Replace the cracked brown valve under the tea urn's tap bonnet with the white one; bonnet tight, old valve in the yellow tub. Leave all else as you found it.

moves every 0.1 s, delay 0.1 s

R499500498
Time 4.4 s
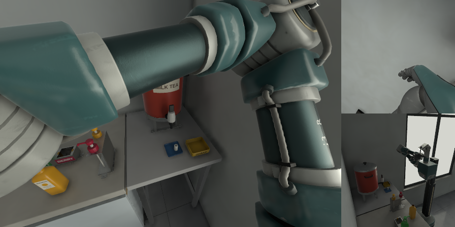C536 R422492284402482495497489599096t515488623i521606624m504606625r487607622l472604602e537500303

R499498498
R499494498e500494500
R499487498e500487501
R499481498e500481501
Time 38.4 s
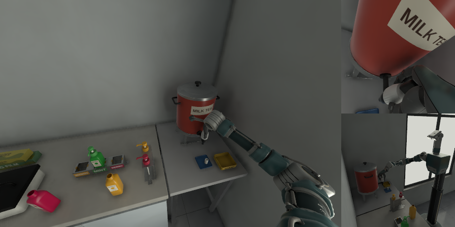C536 R554629376501600500512500599034t516522624i524572625m506569625r491540563l479539556e601588284

R498498498500454501500l501501498e515472495
R499498498501458501500r499500497l501501498
R499498497501459501500m500490497r499500497l500500498e499493506
R499498497500459500500
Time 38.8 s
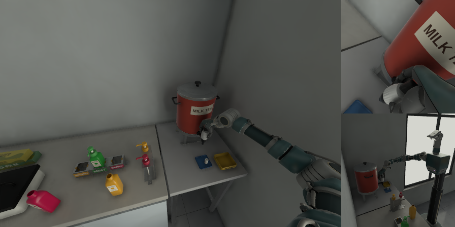C536 R554629376500600500447500585034t515522624i524571625m506569625r490540560l479540554e605581283

R499498497500458500500r500501498l500500498
R499498497499453500500
R500498497499448500500
R500498497499446500500t501518496m500489496r500501499l500501499
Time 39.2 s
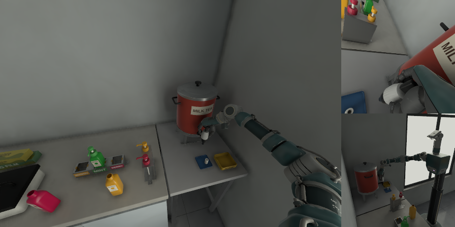C536 R554628376501600501406500534034t515522624i524572625m506570625r490541558l479540552e595585294

R500498497500446500500t501514497i499489498m500491497
R500498497500454500500t500505499i500496499m500497499
R500498497500466499500t500499500i500501500m500501500r500499501l500499501
R501498497500481499500m500501500
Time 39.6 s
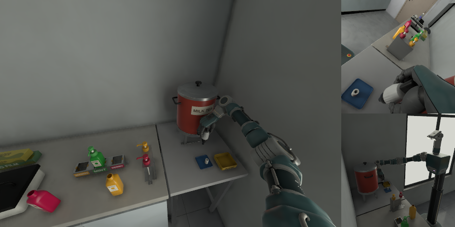C536 R554628376499600501407500464035t515521624i524572625m506570625r490541557l478541551e579582308

R501498497500495499500t500498500i500502500m500501500
R500499497500510499500t501498500i500502500m500502500
R500499498500523500500t501495500i500505500m500505500
R500500498500538500500t500495500i500505500m500507499r500500502l501499502e533509474
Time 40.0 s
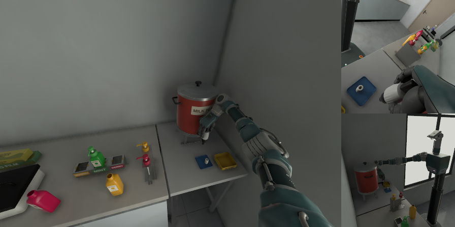C536 R555628376500600500407500464040t515519624i524575625m506574626r490540558l478540552e582583306

R499500499500550500500m500506499r500501505l501499505
R498499498500554500500m500503500
R497498498501554501500m500500501r500499504
R497498499501550501500r500499503l500500503
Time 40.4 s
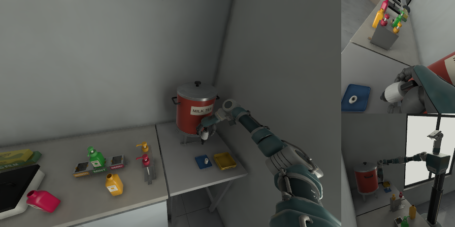C536 R555629376502600499406502533050t515515624i524579625m506581625r490541562l479539557e598584290

R497498499501545501500m500499500r500500502l500500502
R497499499501542501500r500500502
R497499498501542500500l500500501e508501488
R498499498501542500500t500499501e498518493
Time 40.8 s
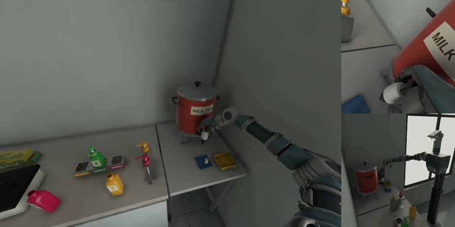C536 R554629376501600499447501585050t515515624i524580625m506580625r491540565l479539559e605582283

R498499499501545500500e489527500
R499499499500550500500
R499499499500553500500
R499499499500555500500
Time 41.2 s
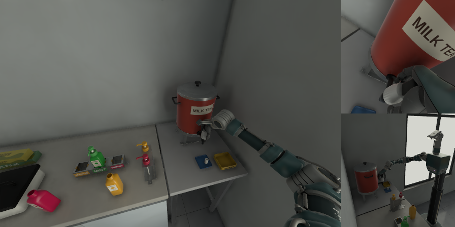C536 R554628376500600500514500599051t515514625i524580625m506580625r491540566l479539560e598592286

R499499499500550500500t500505500i499495500m500495500e466517526
R498499498500540499500
R499499498500526499500t500505500i500495500m500495500
R499499498499512499500t500505500i500495500m500495500
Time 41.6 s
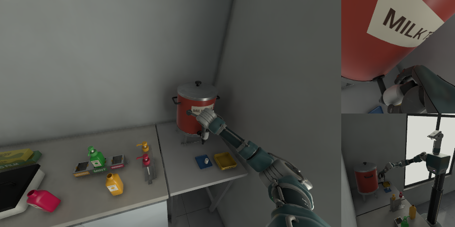C536 R554628376500600501572499569043t515517625i523575625m506575625r491540566l479539560e586598294

Rt500505500i500495500m500495500
Rt500500499i500495500m500495500
Ri500495500m500495500
R499500498500495500500t501509498i500497499m500497499l500500499
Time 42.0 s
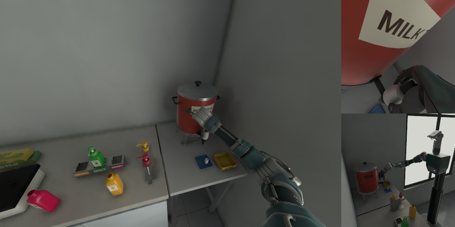C536 R554628376500600500576500565038t515518625i524571625m506571626r491540566l479539560e585598295

R499500498500484500500t501520497i499495499m500494498r500501498l501500498
R499499498500470500500t502528493i499491497m500491496r500500497l501500497
R499499498500456500500t501525494e535481477
R500500499500448501500t501524494i499488497m500489496r500500497l501500497
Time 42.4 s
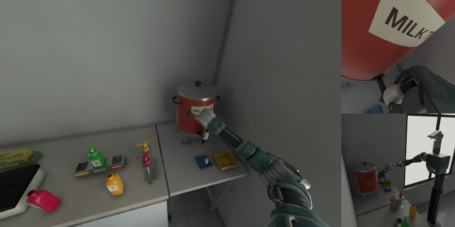C536 R554628376501600500552500585034t516521624i524571625m506571625r491540564l479539557e595594289

R500499498500446501500m500488496r499500497
R499499498500448500500l500500498e523474485
R499499498500453500500t500523494r500500497l500500498e516471494
R499499498500457501500e509478499
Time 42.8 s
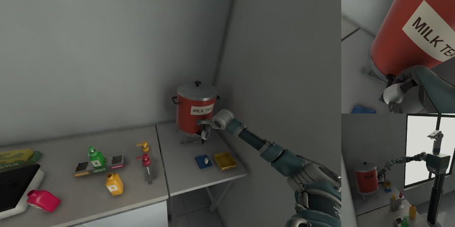C536 R554628376501600500477501597034t516522624i524571625m506571625r490540561l479539555e604583283

R500499498500459501500r500501497l500501498
R500499498500459501500
R500499498500458501500
R500499498500454500500r500501499l500501499
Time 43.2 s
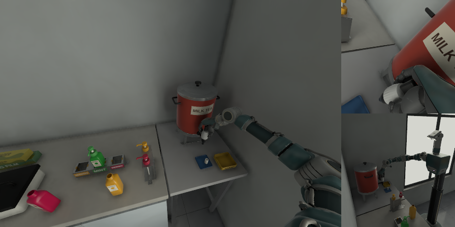C536 R554628376501600500425500566034t516522624i524571625m506571625r490540558l479540553e602582287

R500499498500449500500
R500499498500446500500
R500499498500445500500t500519495i498489497m500489496r500501499l500501499
R500499498500453500500t500508499i499495500m500495499
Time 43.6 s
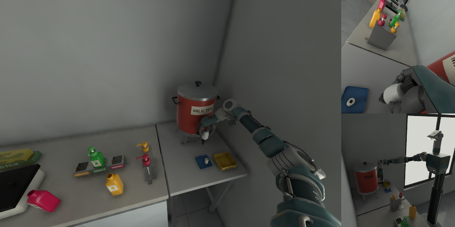C536 R554628376500600501400500497034t515522624i525571625m506571625r490541557l478541552e586584302

R500499498500465499500t500499500i500501500m500501500r500499500l500499500
R500499498500480499500t500499500r500499501l500499501
Rt500498500i500502500m500501500
R500499497500508499500t500498500i500502500m500502500
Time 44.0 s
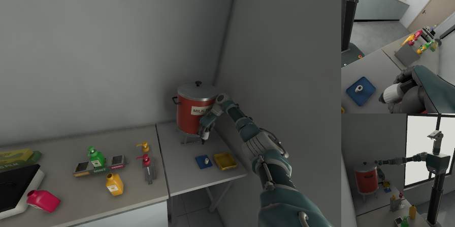C536 R554628376500600500411500454038t516521624i524573625m506574626r491541557l478540552e577581310

R500499497500521499500t500495500i500504500m500504500
R500499498500536500500t500494500i500506500m500506500r500500503l500500502e533509474
R499500498501548500500i499504500m500506499l501499505
R499499498501554500500m500503500
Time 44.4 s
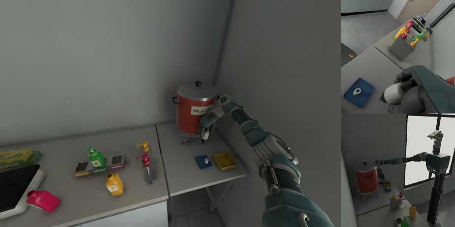C536 R555628376501600500400501492048t516516624i524578626m506579626r491541559l478540553e590584299

R498498498501554501500m500500499r500500505
R497498499501550501500m500498500l500500502
R497499499501545501500r499500504l500500502e522487478
R497499499501542501500t499500500
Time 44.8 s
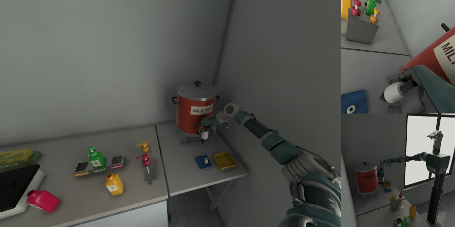C536 R554628376501600500423501564050t516514624i524579626m506580625r491540564l478539558e603581286

R498499498500541501500r500500502l500500501e507501489
R498499498500542501500l501500501e497520493
R499500499500545500500e489529499
R500500499500549499500
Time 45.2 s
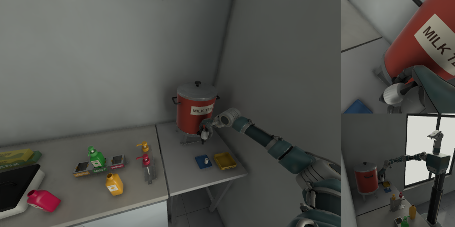C536 R554628376500600500475500597050t515514624i524579626m506579625r490540566l479539559e603587283

R499499499500553499500
R499498499500555500500
R499499499500551500500t500505500i500495500m500496500e466517526
R499500499500541499500m500495500
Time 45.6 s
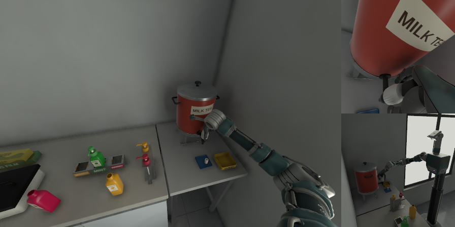C536 R554628376499600500550500587050t515514624i524579626m506579625r490540566l479539559e591596291

R499499498500528499500t500505500i500495500m500495500
R499499497499514499500t500504500i500494500m500495500
Rt500504500i500494500m500495500
Rt500501500i500494500m500495500
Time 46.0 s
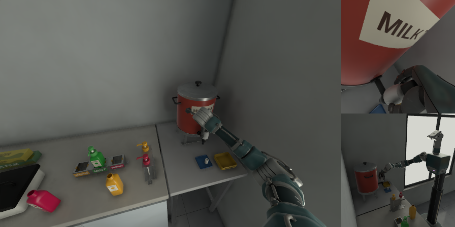C536 R554628376500600501576499564038t515519625i524572626m506573625r490540566l479539559e586598295

Rt500499500i500499500m500495500
R499500499500496500500t500503499i500497499m500499499
R499500499500487500500t501513497i499493498m500496498r500500498l500500499
R499499498500476500500t501520496i499490498m500494498r500500497l500500497
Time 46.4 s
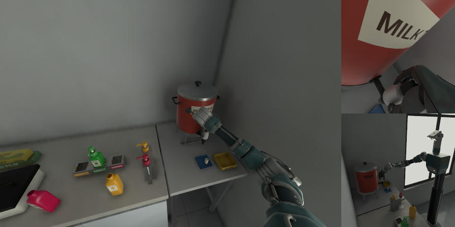C536 R554628376500600500573500568036t515519624i524571626m506570625r490540566l479539559e587598294

R499499498500465500500t501518496
R499499498500457500500t501518496i499490498m500493498r500500497e532481478
R499499498500454500500t501520495i499488497m500492497r500500497l501500498
R499499498500453501500t501521495i498487497m500491497l501501498
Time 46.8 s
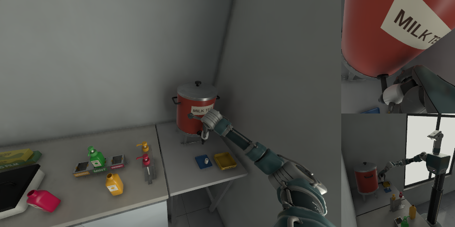C536 R554628376501600500527500596034t516521624i524571626m506570625r491540563l479539557e599591286

R499499498500453501500t501522495i498486497m500490497r500500497l501501498
R499499498500454500500l500500498
R499499497500456500500r499500497l500500498e505488500
R499499498500457501500
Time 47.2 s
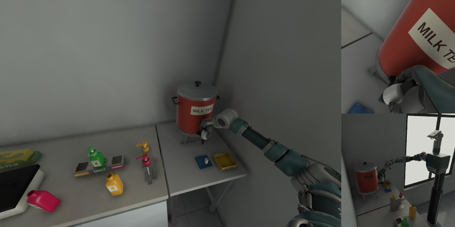C536 R554628376501600500460500592034t515522624i524571626m506570625r491540560l479540554e604584282

R500499498500457501500i498485496r500501498l500501498
R499499497500457500500
R499498497500464500500
R500498498499473500500m499489496r499501499l500501499
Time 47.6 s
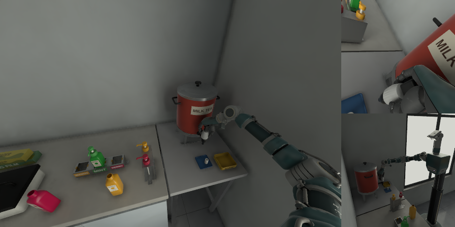C536 R554628376500600501414500551034t515522624i524571626m506570625r491541557l479541552e599586289

R500496498499485500500
R500494498t502519495i499487496m500490496r499501499
R500495498t501517496i499488497m500492497r500501499
Rt501516497i499490498m500494498
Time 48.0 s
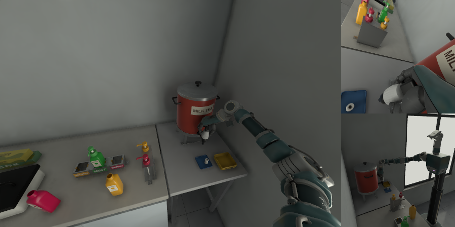C536 R554626376500600500406500534034t514521624i524570625m506569625r490542556l478542551e596586292

Ri499491498r500501499
hold
R499497499t502517496
R498489499
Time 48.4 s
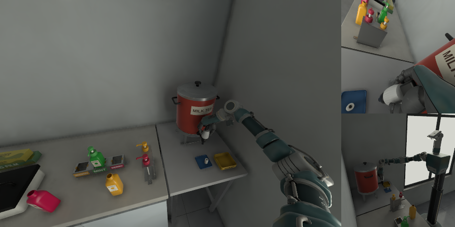C536 R554626376500600500406500534034t514520624i524570626m506569625r490543556l478542551e596586292

R497480499
R496471499501501500500
R494467497501504500500
R488479491500510499500
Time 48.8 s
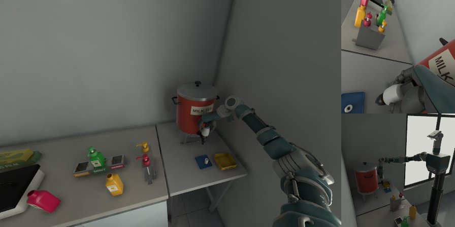C536 R553617376500600500407500536034t514521624i524570626m506569625r490543556l478542551e597583293

R481494487500515499500t503519496i498489498m500493498
R479507485500517500500t503521495i498488497m500492497
R480513486500518501500t503523494i498487497m500491497
R482519487500518501500
